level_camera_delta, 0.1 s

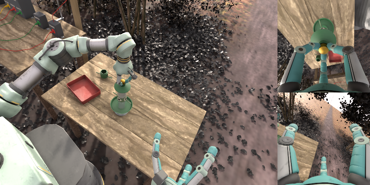R 171 424 127, 49 7 87, 87 1 -49, 142, tips 0 -82 147, 71 41 147, -71 41 147. L -16 644 557, 0 100 0, -37 0 -93, 21, tips 0 19 146, 17 -10 146, -16 -9 146. Base. Camera 1661, 9 79 60, 99 -11 0

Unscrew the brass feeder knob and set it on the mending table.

R500500500500500500500 L499498500500498499486t500483491i479513486m521512486 B500500500
